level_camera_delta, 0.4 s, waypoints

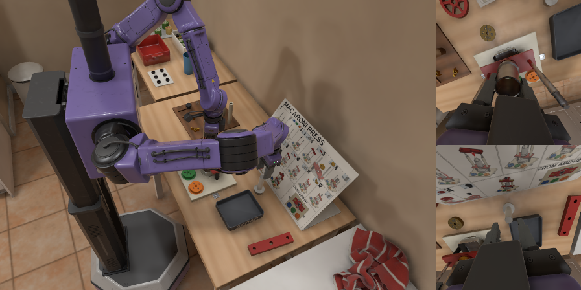R 216 913 710, 0 100 0, 43 0 -90, 40. L 18 873 811, 0 100 0, -8 0 -100, 50. Base. Camera 1825, 4 74 67, 100 -5 0

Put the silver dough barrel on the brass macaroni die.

R500500500 L499508500500500500490 B500500500
